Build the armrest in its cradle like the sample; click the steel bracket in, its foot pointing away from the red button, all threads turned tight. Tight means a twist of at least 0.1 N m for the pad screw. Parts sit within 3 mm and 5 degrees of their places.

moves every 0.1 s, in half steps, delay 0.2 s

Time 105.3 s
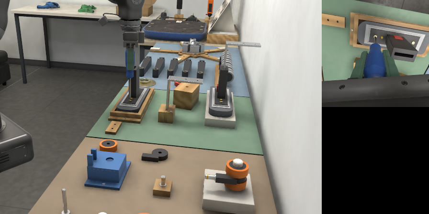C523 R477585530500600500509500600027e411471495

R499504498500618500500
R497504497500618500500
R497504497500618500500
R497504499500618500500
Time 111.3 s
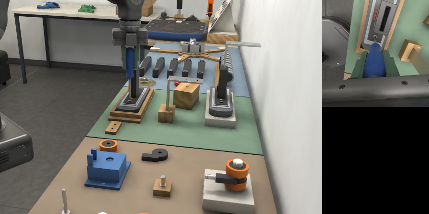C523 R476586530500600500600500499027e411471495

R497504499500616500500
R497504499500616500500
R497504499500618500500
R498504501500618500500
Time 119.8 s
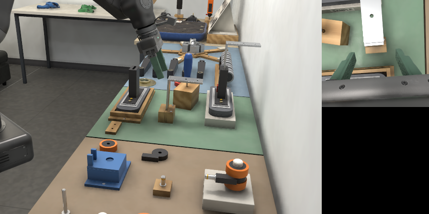C523 R506590519536593495485500401075e421476495

R520558497
R513536495500500500500
R506516498
R500504500
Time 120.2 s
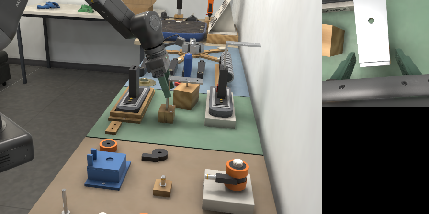C523 R512603518535593495486500401075e430483499

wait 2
R498498501500500500460
R498498501500500500460
R497498499500500500460
hold
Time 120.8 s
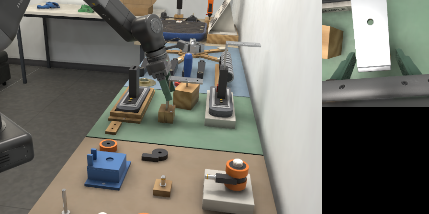C523 R512604518535593495485500401075e431483500

R499498498500500500460
R500500500500500500460
hold
hold
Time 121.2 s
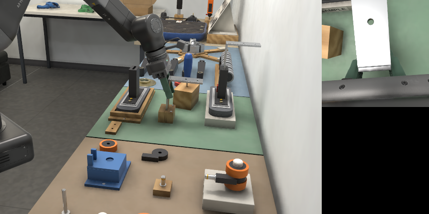C523 R512604518535593495485500401040e431483500

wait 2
R500452500
R500412500
R500420500
R497464499
hold
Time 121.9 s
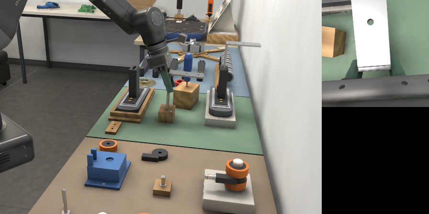C523 R512593518535594495485500401040e425479496

hold
R489456506
R478422517
R461416532500500496500
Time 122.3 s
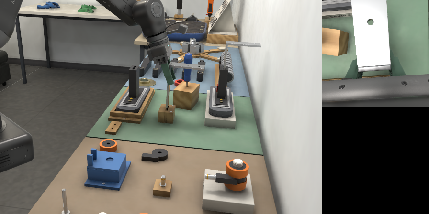C523 R512592518534594495485500401040e424477496

R448432543
R440440552
R440444552
R440444550
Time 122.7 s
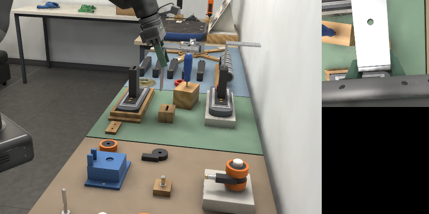C523 R503576526536593495485500401040e411471494

R438444551499500498500
R438444551
R440452550
R453484539
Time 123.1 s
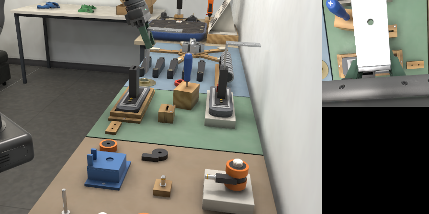C523 R490564537537593494485500401040e401467493

R469516526501498497500
R484522514
R491510505
hold
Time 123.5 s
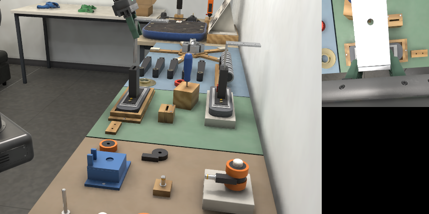C523 R482563545537593495486500401040e398467494

hold
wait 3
R501496497
hold
R499496498
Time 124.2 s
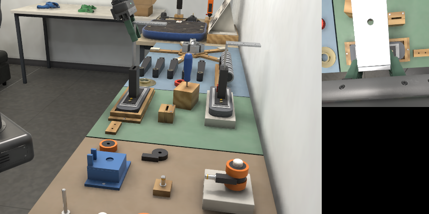C523 R481564545537593495486500401040e398467494

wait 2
R497498499
R499502498
R499506498
R499508498
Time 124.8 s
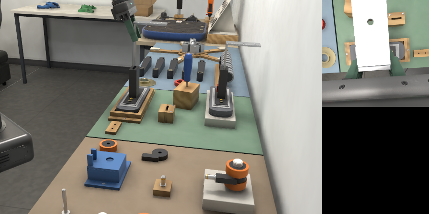C523 R481565545537593495486500401040e399467495

R499506498
R497506499
R497506499
R497508499499500498500
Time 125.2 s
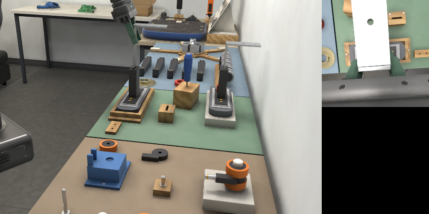C523 R482567545537593495486500401040e399468495

R499506498
hold
R499496498
hold
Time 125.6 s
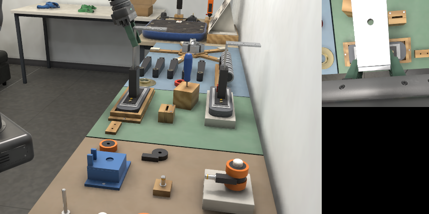C523 R482569545538593495486500401040e400468496

hold
R499514498
R499532498
R499542498
R497540499
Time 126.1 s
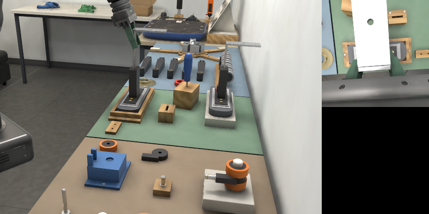C523 R482573545538593495486500401040e401469498

R497536499
R497530499
R499522498
R499514498
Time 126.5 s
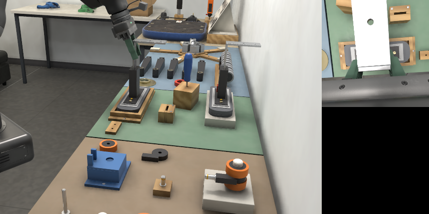C523 R482581545538592495486500401040e404471501

R499516498
R499522498
R499524498
hold
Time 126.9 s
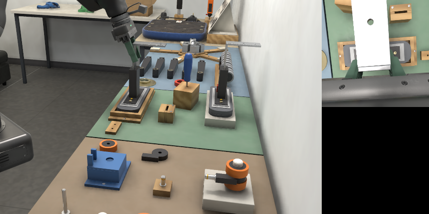C523 R482582545538592495486500401040e405471502

hold
R499514498
R499506498
R499496498
R499488498
hold
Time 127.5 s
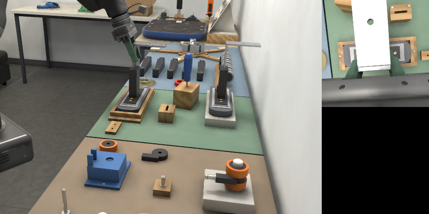C523 R482582545538592495486500401040e404471502

R497488499
hold
hold
hold
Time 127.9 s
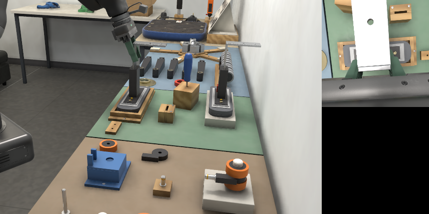C523 R482582545538592495486500401040e404471501

R499498498
R499502498
R497502499
R497498499
hold
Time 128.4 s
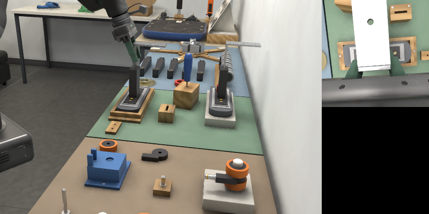C523 R482582545538592495486500401040e404471502

hold
R499500498500500500535
hold
hold
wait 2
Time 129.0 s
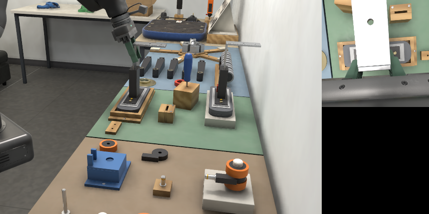C523 R482582545538592495486500401042e404471502

hold
hold
hold
R483462500
R467424504
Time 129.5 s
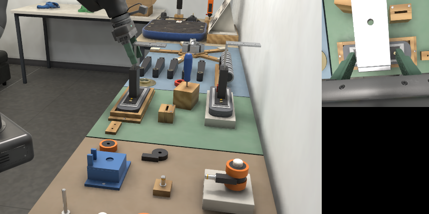C523 R482583545538592495486500401075e405471502

R460406502
R463410503
R463410505
R465416504
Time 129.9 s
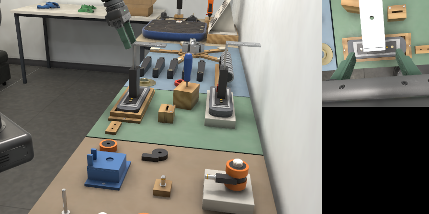C523 R475565546538592495486500401075e395466493

R477448500
R491482499
hold
hold
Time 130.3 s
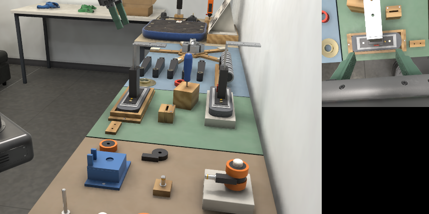C523 R470553547538592495486500401075e390463488

hold
hold
hold
hold
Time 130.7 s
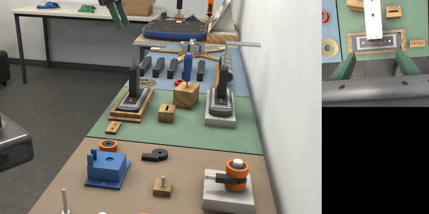C523 R470554547538592495486500401075e390463488

hold
hold
hold
hold
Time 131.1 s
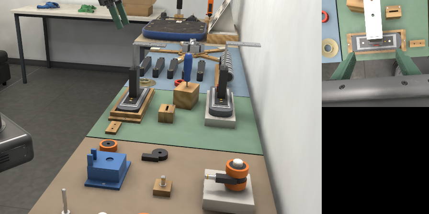C523 R470554547538592495486500401075e390463488

done
